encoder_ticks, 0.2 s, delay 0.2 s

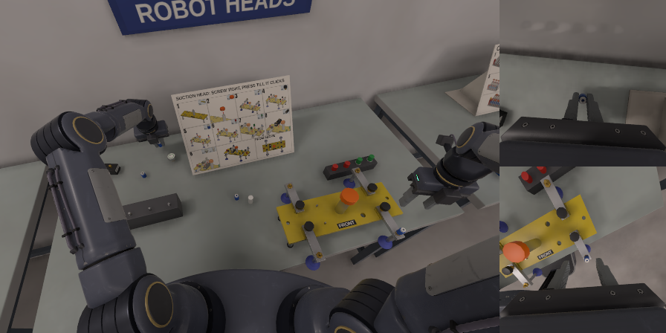R joints -33 9 -69 110 -10 55 -24, 330 -419 1066, 0 0 -100, -9 -100 0, 50. L joints 20 60 7 56 -33 47 17, 662 386 899, 24 7 -97, 30 -95 0, 15. Torso joints 591. Base. Head 1 54. Camera 47 2 1596, 59 2 -81, 3 -100 0
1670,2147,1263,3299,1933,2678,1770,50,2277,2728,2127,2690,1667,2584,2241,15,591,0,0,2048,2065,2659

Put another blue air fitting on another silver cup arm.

1670,2147,1263,3299,1934,2678,1770,50,2233,2605,2136,2711,1695,2698,2236,0,591,0,0,2048,2065,2659
